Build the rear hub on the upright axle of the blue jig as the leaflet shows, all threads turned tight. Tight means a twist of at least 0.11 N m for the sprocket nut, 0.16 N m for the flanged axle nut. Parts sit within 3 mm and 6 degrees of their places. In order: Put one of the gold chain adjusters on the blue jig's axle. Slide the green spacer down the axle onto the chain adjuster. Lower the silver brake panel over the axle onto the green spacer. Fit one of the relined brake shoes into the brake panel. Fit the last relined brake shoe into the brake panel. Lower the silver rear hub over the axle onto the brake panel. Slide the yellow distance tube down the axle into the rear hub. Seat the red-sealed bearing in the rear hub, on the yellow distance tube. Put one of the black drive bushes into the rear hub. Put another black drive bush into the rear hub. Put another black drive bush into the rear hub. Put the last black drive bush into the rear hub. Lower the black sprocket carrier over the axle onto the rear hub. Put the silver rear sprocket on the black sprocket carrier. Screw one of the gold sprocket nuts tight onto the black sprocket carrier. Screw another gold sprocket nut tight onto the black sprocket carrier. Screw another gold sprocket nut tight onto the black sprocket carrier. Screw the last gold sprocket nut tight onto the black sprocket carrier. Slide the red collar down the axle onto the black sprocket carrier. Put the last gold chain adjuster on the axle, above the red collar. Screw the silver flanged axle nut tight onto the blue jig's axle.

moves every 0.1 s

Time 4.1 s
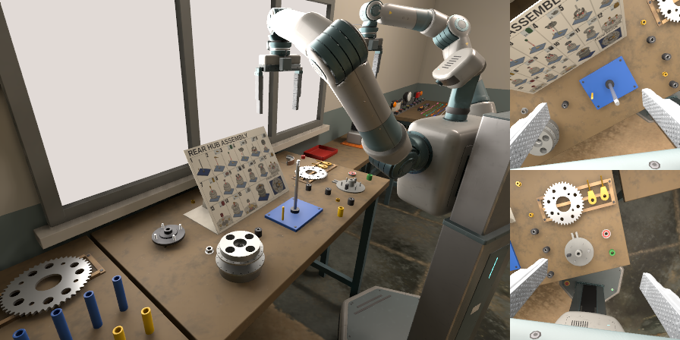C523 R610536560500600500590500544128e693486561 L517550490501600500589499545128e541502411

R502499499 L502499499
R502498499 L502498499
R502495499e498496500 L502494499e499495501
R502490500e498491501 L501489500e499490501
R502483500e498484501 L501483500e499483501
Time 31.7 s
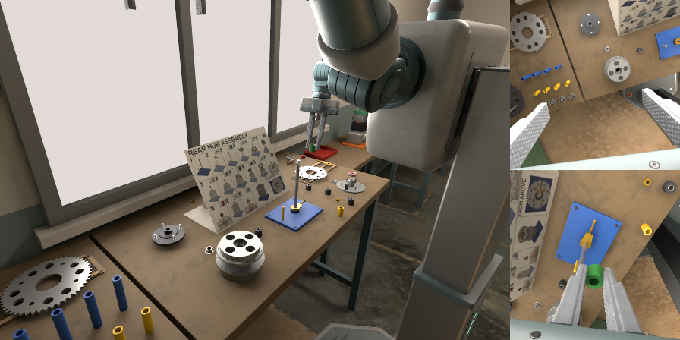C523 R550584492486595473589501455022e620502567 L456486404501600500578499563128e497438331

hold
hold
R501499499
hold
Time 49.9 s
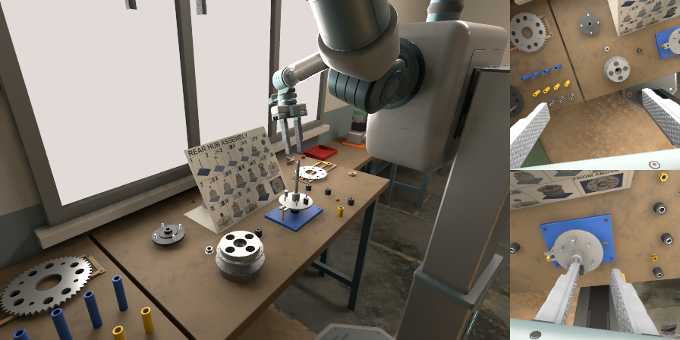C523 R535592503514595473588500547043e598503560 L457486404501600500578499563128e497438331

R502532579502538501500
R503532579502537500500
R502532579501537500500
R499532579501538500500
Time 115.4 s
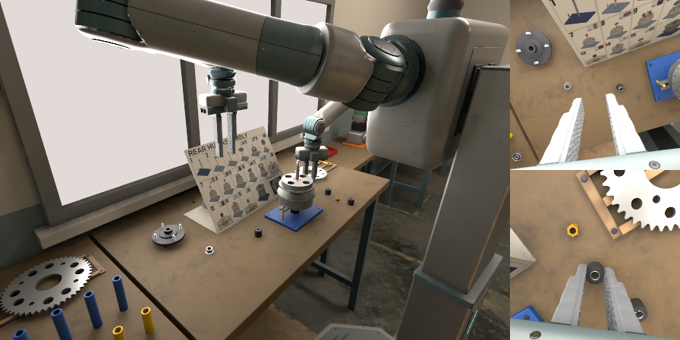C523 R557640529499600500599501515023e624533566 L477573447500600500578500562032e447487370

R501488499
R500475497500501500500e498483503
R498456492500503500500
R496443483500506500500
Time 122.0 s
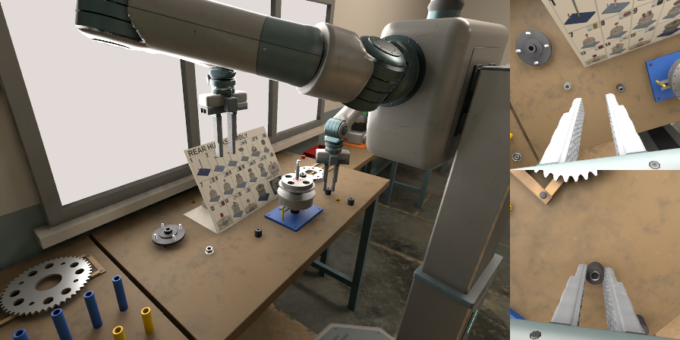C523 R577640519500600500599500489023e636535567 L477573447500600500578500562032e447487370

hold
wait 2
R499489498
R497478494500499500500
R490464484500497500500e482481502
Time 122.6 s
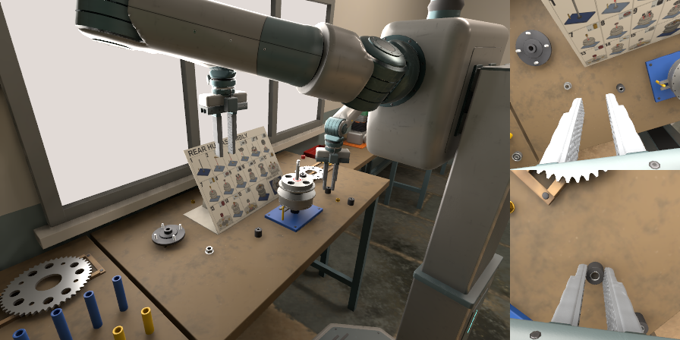C523 R576638519500600500599500489023e636534568 L477573447500600500578500562032e447487370

R483456472500495500500e467477500
R478450460500493500500
R477448452500492500500
R480448448500492500500
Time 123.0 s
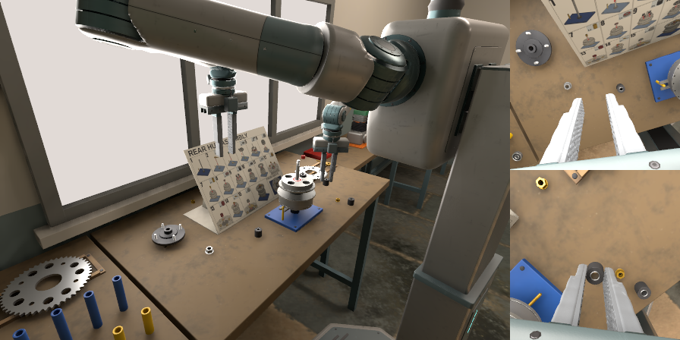C523 R570623508500600500600500495023e624526567 L477573447500600500578500562032e447487370

R482447446500493500500
R482449445500493500500e437474482
R479452444500493500500e433471477
R470460445500492500500
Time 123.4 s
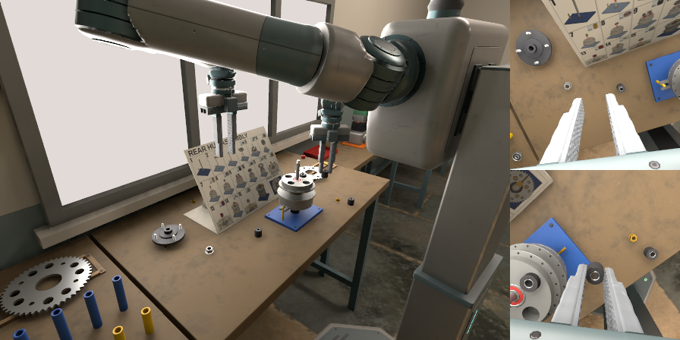C523 R563606491499600501600501504023e603518562 L477573447500600500578500562032e447487370

R461468448499492500500
R457480457499493500500
R458490467499494500500
R467497478
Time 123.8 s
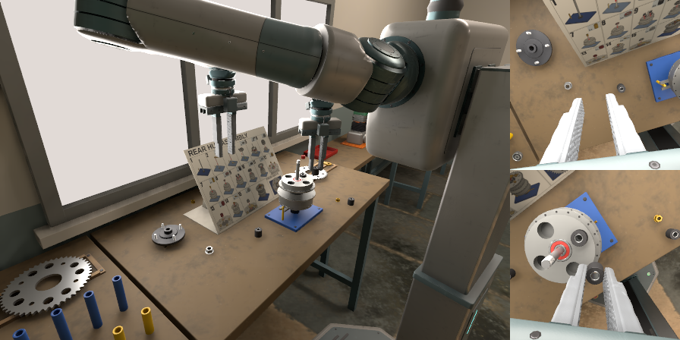C523 R549598476500600500599500512023e583513552 L476574447500600500578500562032e447487370

R477500487500497501500
R488501494
hold
hold
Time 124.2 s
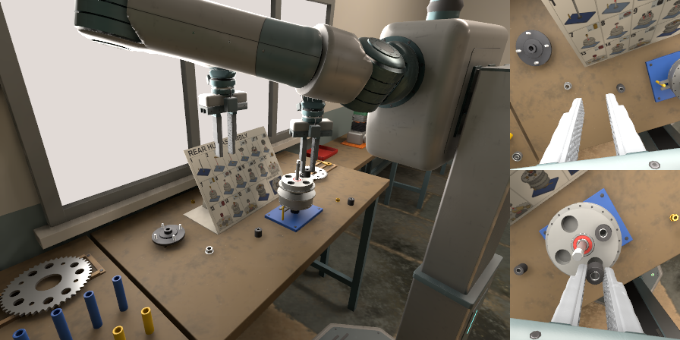C523 R543598473500600500599500515023e578514548 L477573447500600500578500562032e447487370

hold
R502506500
R502513500
R502517500
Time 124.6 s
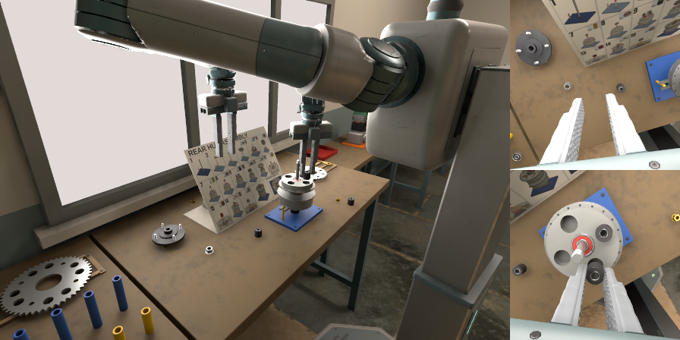C523 R543601473500600500599500515023e578515548 L476573447500600500578500562032e447487370

R502515500
R502513500
R502513500e500508499
R501513500e501507501
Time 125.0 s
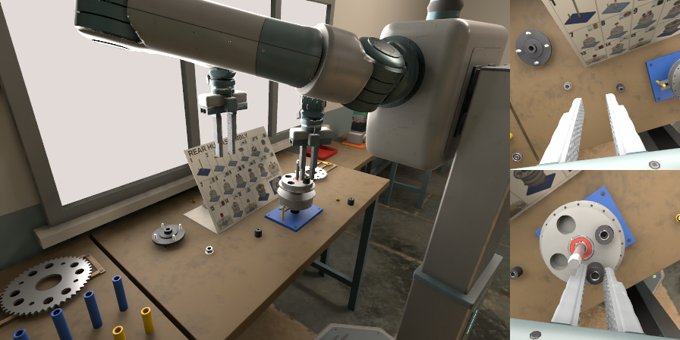C523 R543606473500600500599500515023e578519548 L476573447500600500578500562032e447487370

R501512500
R502509499
hold
hold
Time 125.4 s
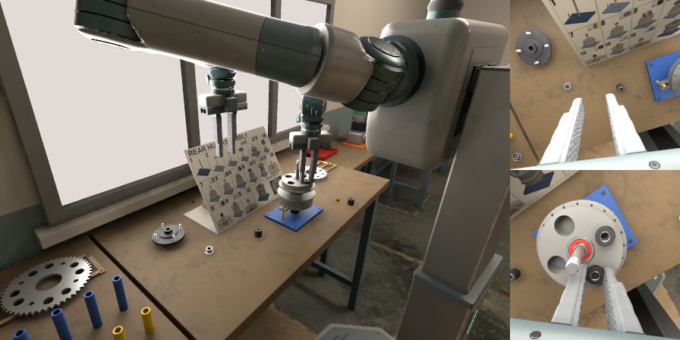C523 R543608473499600500599501515023e577521547 L477573447500600500578500562032e447487370

hold
R502500500499500500510
hold
hold
hold
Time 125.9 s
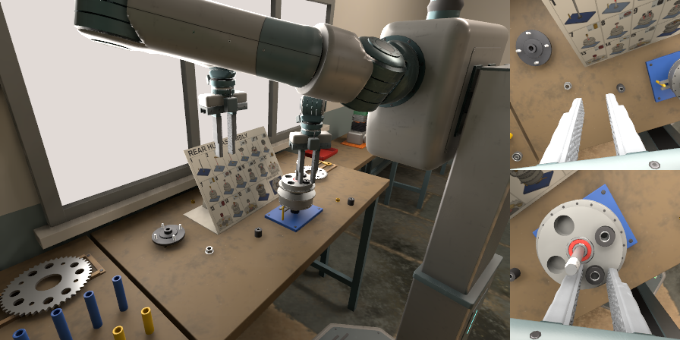C523 R543608473499600500599501515033e578521548 L476574447500600500578500562032e447487370

R500493499
R499481498500501500500
R491473492499506500500
R480472484497513500500
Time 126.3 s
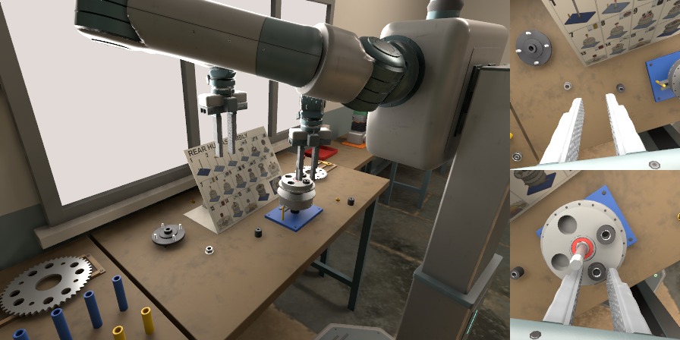C523 R542604472499600499599501513033e577518548 L476573447500600500578500562032e447487370

R465484474495520500512
R452501465493526500500
R444521459492529500500e469529467
R442537458492530501500e471540464
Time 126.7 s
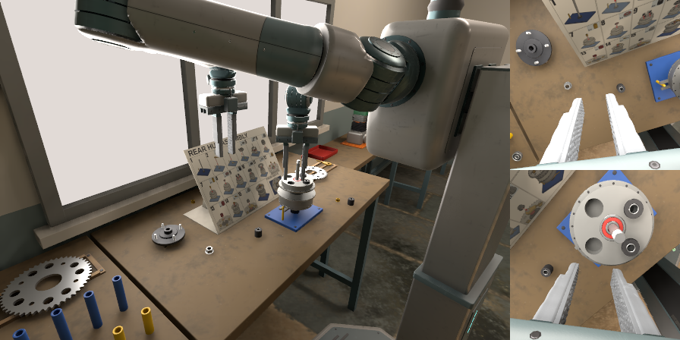C523 R528602462499600493599500487045e569521540 L476573447500600500578500562032e447487370

R443548459492529503500
R445553461493529504500
R450553465493528505500
R459551471494526505500
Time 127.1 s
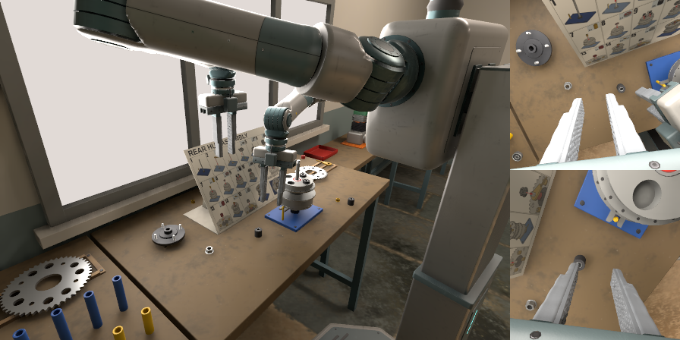C523 R509619450494599486590499456045e561537528 L476573447500600500578500562032e447487370

R471545479495520504500
R484535488497512503500
R493523495 L499499496
R499512499 L492499490
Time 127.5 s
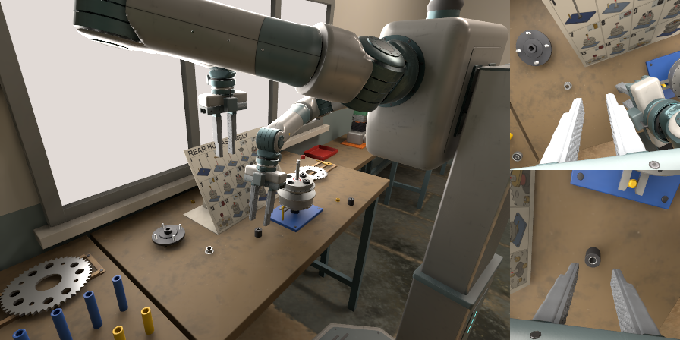C523 R501631445488598483580499441045e561548521 L476573447500600500578500562032e447487370

L482499480
L471499469
L465499463
R501499499 L464499461
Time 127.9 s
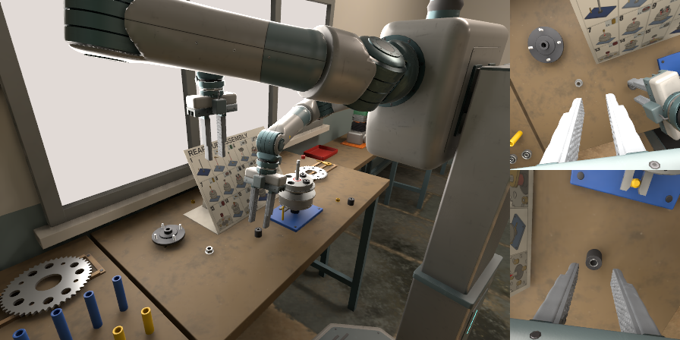C523 R501633445487598483580500440045e561549521 L468573439501600500578499562032e449493357

L470499467
L478499476
L487499485
hold
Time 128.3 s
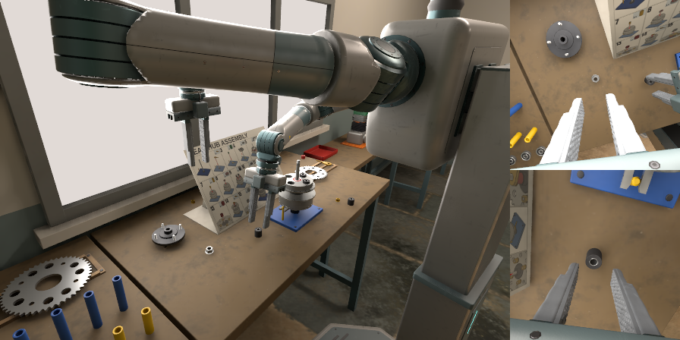C523 R501633444487598483580500440045e561549521 L459574430501600501578499562032e452499345

L498499497
hold
hold
hold
hold
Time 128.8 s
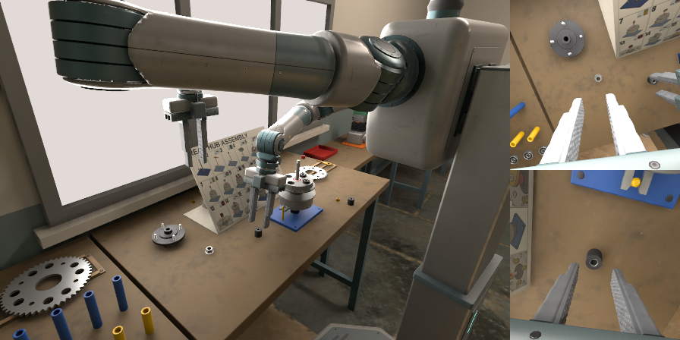C523 R501633445487598483580500440045e561549521 L458574429501600500578499562032e452499344

hold
R502499500 L503498501
hold
L503498501
R502499500
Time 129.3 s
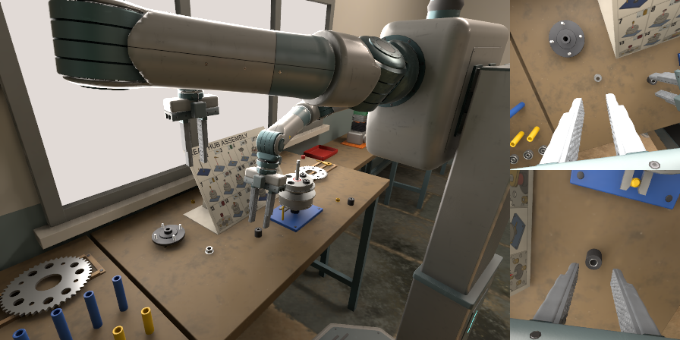C523 R501633445487598483580500440045e561549521 L459573429500600500578500562032e452499345

hold
hold
R501507502
R501514504
R501519505
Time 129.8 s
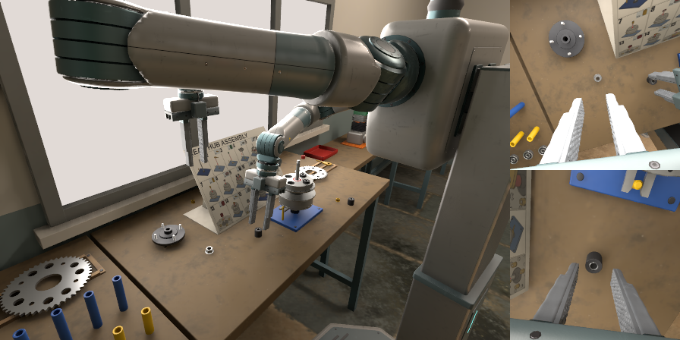C523 R501635445488598483580500440045e561550521 L459573429501600500578500562032e452499345

R501518503
R501512502
R502506500
hold
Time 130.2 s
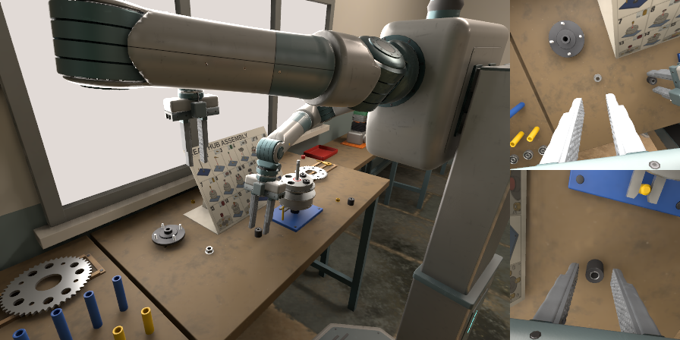C523 R501640446487598483580500441045e562553521 L459573429501600500578500562032e452499345

hold
R501499500500500500460
R501499500500500500460
R501499500500500500460
R501499500501500500490
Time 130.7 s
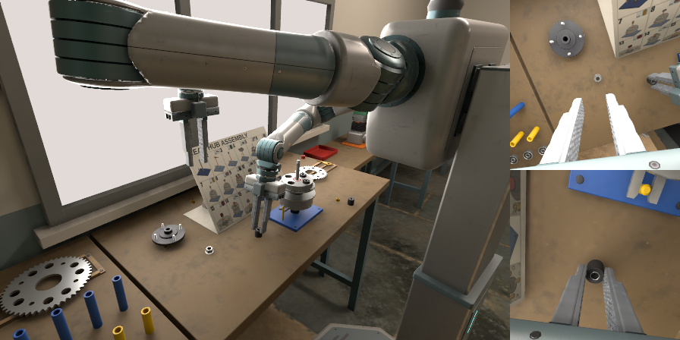C523 R501640446488598483580500441023e562553521 L459573429501600500578500562032e452499345

R501499500501500500490
R501499500500500500490
hold
R502499500
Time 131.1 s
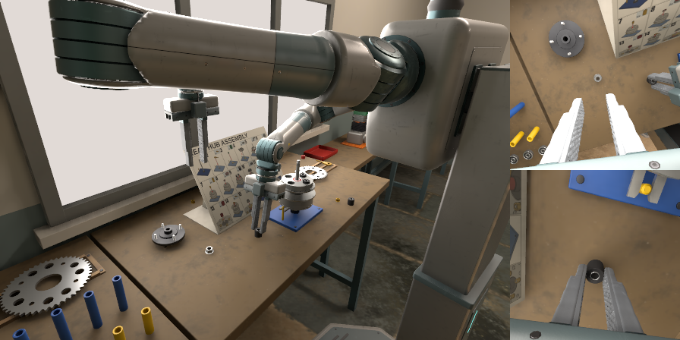C523 R501640446488598483580500441023e562553520 L459573429501600500578500562032e452499345

hold
hold
hold
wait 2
R502487501
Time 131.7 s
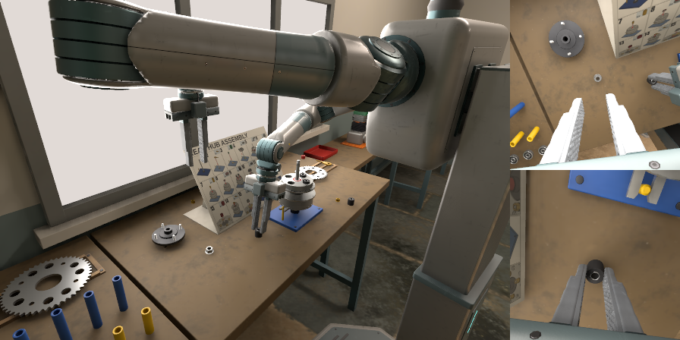C523 R501640446488598483580500441023e562553521 L459573429501600500578500562032e452499345

R503473502
R508453509
R516440517
R524432528
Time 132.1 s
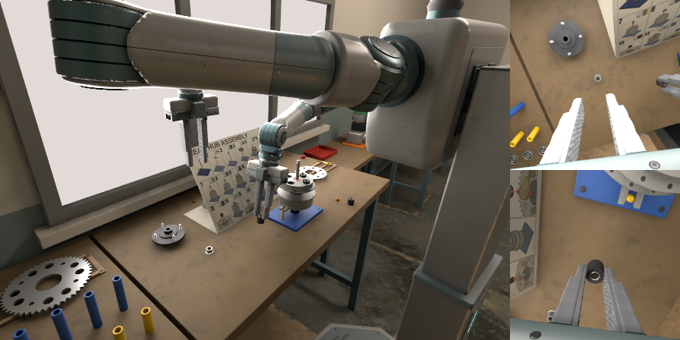C523 R504625449487598483580500440023e563546526 L458573429501600500578499562032e452499345

R531432536500500500500
R536436543
R538442546
R539454545e538464543
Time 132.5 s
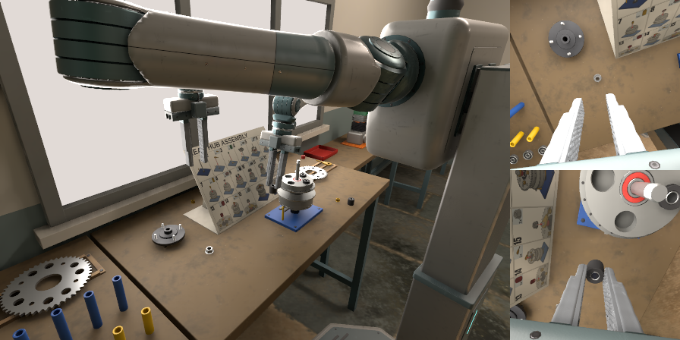C523 R515605463486598483580501440023e572532541 L459573429501600500578499562032e452499345

R539466541
R532479531
R524489521
R514495511
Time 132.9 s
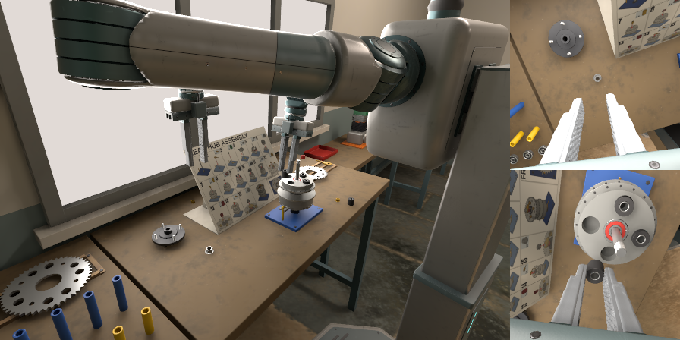C523 R524598473487598483580500440023e583525551 L459573429500600500578500562032e452499345

hold
hold
hold
hold
hold
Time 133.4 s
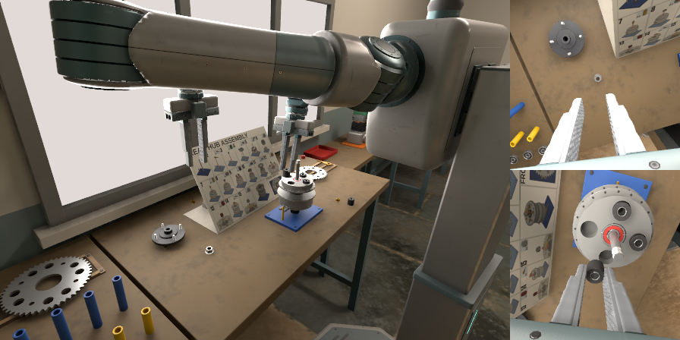C523 R525598473487598483580500440023e585524552 L458573429501600500578500562032e452499345

R509502498
R516505496
R516510496
R512513497
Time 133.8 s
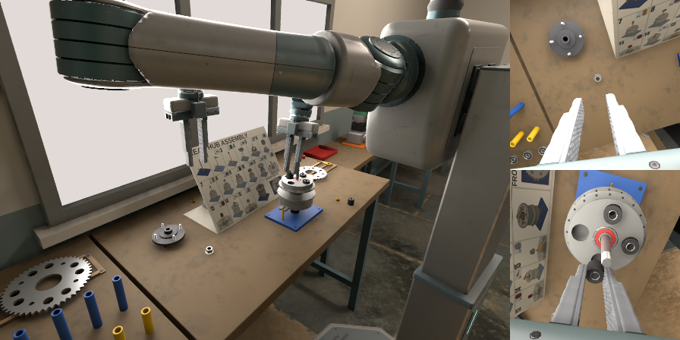C523 R529600473487598483580500440023e586525553 L459573429501600500578500562032e452499345

R506514499
R503513499
R501512500
R501512500
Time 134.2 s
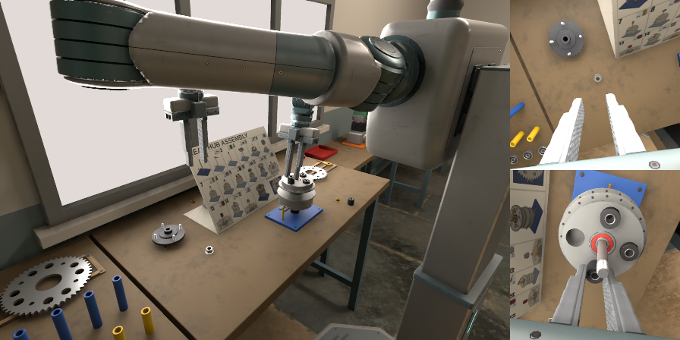C523 R529604472487598483580500440023e587529553 L458573429501600500578500562032e452499345

R501512500
R502512500
hold
hold
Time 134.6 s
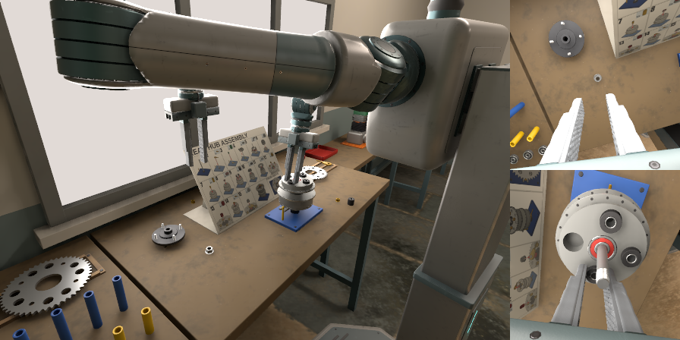C523 R530608472487598483580500440023e587532552 L459573429500600500578500562032e452499345

hold
R501501500500500500510
hold
hold
hold
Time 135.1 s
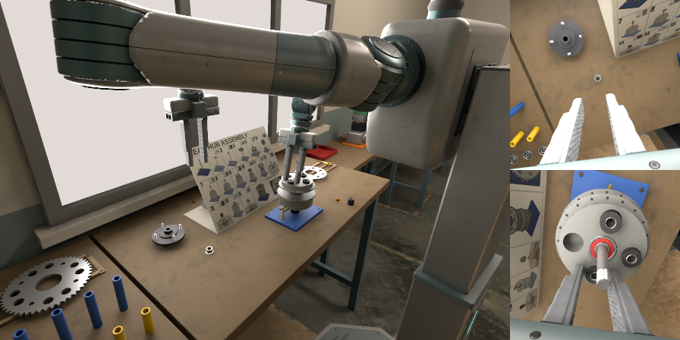C523 R530608472488598483580500440033e587532552 L459573429500600500578500562032e452499345

R501498500500500500512
R502487500
R503473500
R507453503500497500500
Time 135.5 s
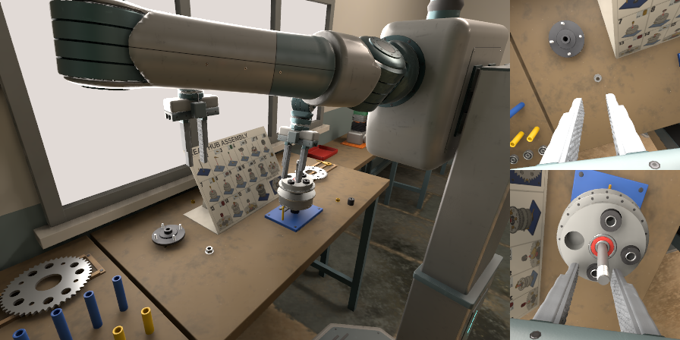C523 R530605473488598483580500440045e587530553 L458573429501600500578500562032e452499345

R513440507500491500500e507454511
R523441514500480500500e518454516
R533452521500470500500
R547474529500462500500
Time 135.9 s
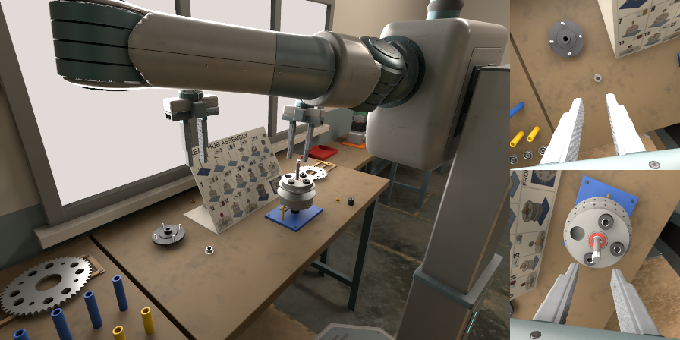C523 R535587476491598482590500455045e592516557 L459573429501600500578499562032e452499345

R557493535500458500500
R565515535500457500500 L502499500
R567530531500458500500
R566545524500461499500e550525514
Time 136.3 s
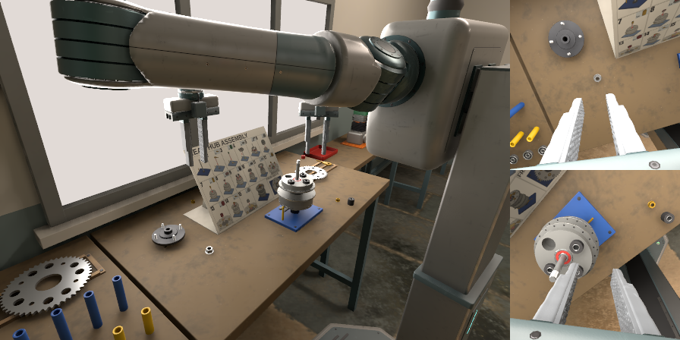C523 R554589487499598479600501501045e610517565 L459573429501600500578499562032e452499345

R562553518500463499500
R560558514500464499500
R559560512500464500500
R560559513501462500500
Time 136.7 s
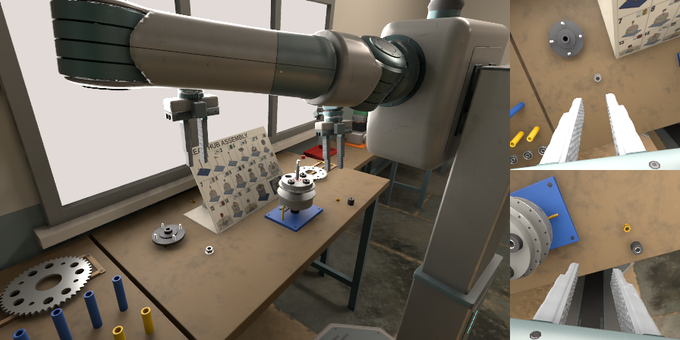C523 R574607492508598480591501541045e625528567 L459573429501600500578499562032e452499344

R559557513501461500500
R551554512501464500500e526523499
R540549510500470500500e518519497
R526539506500480500500
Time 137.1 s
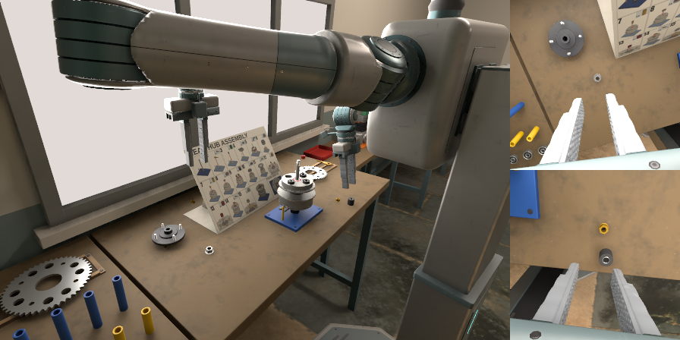C523 R591625496515598486567501574045e635537567 L459573429500600500578500562032e452499344

R514527503
R506515501
hold
hold
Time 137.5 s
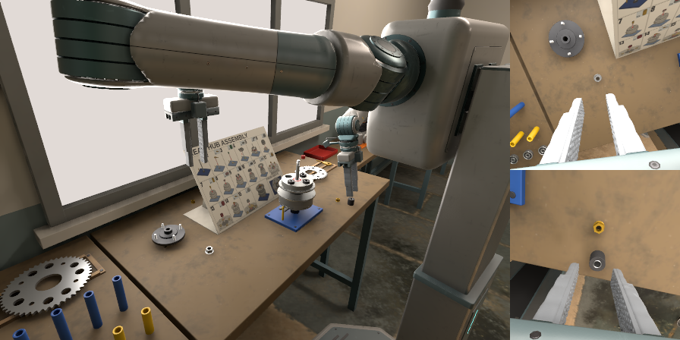C523 R594632497516598487560501580045e637540566 L459573429501600500578500562032e452499345

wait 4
R500500500
hold
R500500500
hold
hold
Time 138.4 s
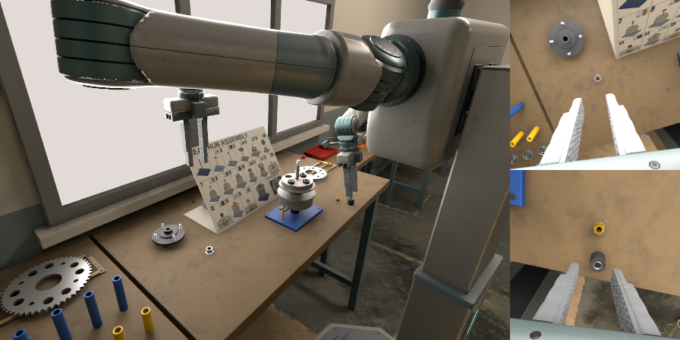C523 R594633497516598487560501580045e636540566 L459573429501600500578500562032e452499345

R502507501
R502515502
R503520502
R502519501
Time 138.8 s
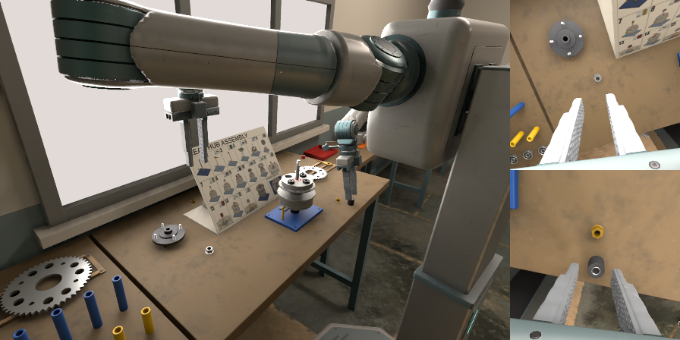C523 R594637498516598487560501580045e637542566 L459573429501600500578500562032e452499345

R502513500
hold
hold
hold
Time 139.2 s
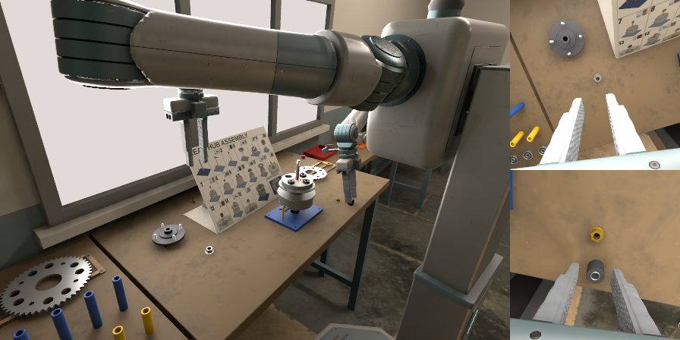C523 R594640498516598487560501580045e637544565 L459573429500600500578500562032e452499345

R501500500500500500460
R502499500500500500460
R501499500500500500461
hold
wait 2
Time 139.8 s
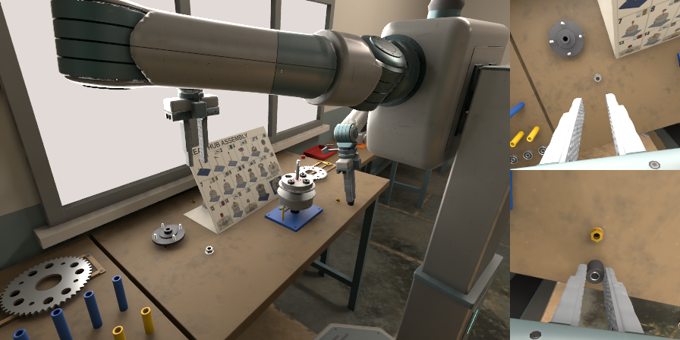C523 R594640498516598487560501580023e637544565 L459573429501600500578500562032e452499345

R498488500
R493475499
R477461499
R460453499
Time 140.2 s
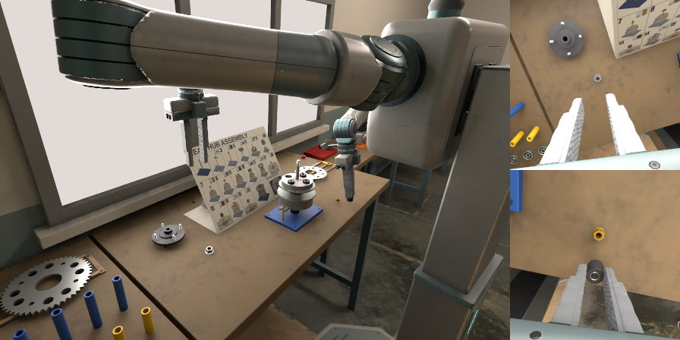C523 R592634498516598487560501580023e635541566 L459573429500600500578500562032e452499345

R446448502
R438447505e448459499
R435447509e452460497
R434447511e454461494
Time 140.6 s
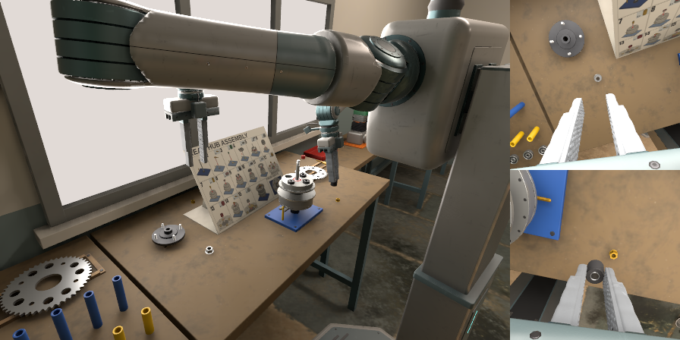C523 R573617499517598487560500580023e619529566 L458574429500600500578500562032e452499345

R433449508e455465491
R431453502
R430462488
R430471474
